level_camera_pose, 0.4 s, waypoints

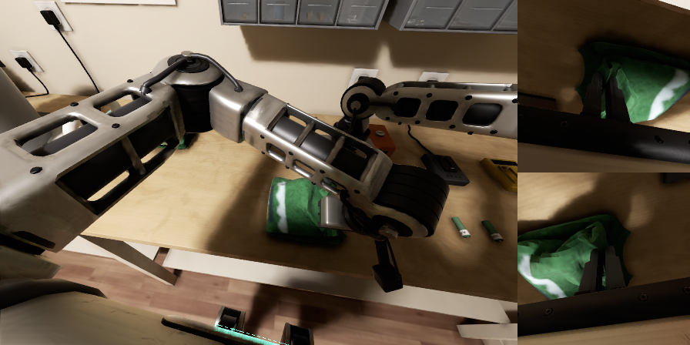R 183 365 283, -2 99 -14, 99 0 -14, 6. L 164 363 172, 5 94 33, -99 0 14, 7. Base. Head 12 49. Camera 428, 0 76 66, 100 0 0
R546591321498599486599500486006 L541591293505594533401500514007 B500500500 E500500

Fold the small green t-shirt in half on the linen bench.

R546597321498599488599500486007 L542597293504594534401500514007
